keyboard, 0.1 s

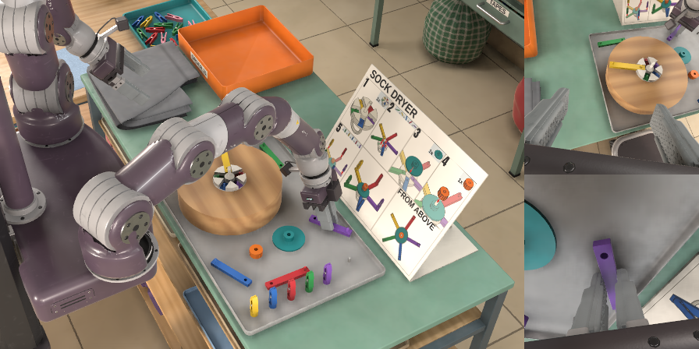R 166 1363 1217, 26 95 -15, 47 1 88, 15. L -263 1115 1409, 68 73 7, 10 0 -99, 94. Base. Camera 2247, 1 71 71, 100 -1 0

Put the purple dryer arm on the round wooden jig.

R> a6 r16 w2 e1 x15
